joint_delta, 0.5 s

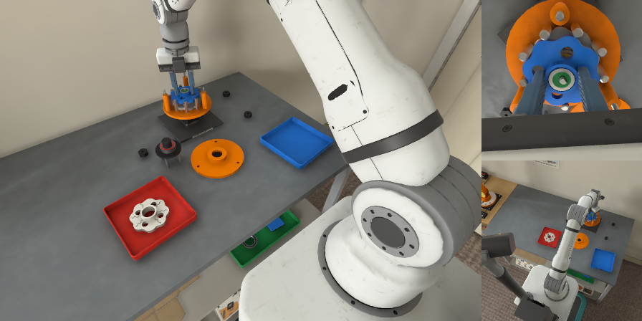R joints 1 47 77 0 56 27, 704 -11 121, 0 0 -100, -47 -88 0, 36. Torso joints 481. Base. Camera 44 282 541, 55 -43 -72, -61 -80 0

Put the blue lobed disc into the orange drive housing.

R500496498500506500513 B500500500
